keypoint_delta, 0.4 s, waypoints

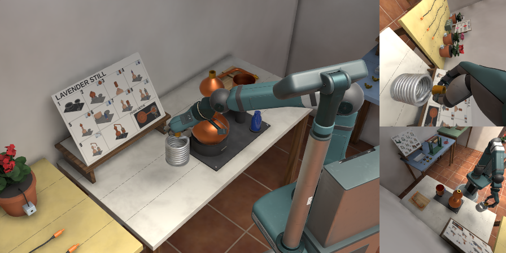R -47 959 1069, -21 82 53, -93 0 -36, 20, tips 16 27 124, 21 62 126, 4 61 125. Base. Camera 1264, 0 66 75, 100 0 0

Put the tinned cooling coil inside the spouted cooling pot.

R531414548503500498528500515t500521494i499485495m500494498
